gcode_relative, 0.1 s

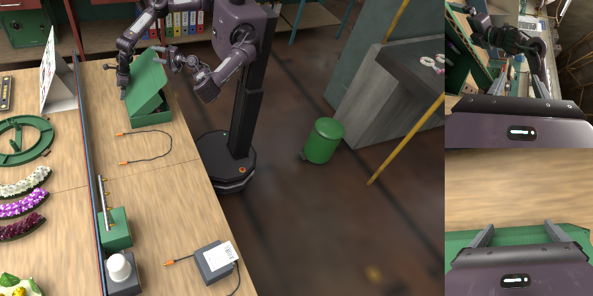R 655 -98 70, 27 0 -96, 1 -100 1, 110. L 451 -62 300, 80 -60 -3, 4 0 100, 56. Base. Camera 680 1289 1187, -29 -57 -76, -93 35 9

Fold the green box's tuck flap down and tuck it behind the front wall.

T2 G91 G1 X-0.7 Y0.4 Z-0.3 A0.0 B-0.7 C-0.5 S56.2
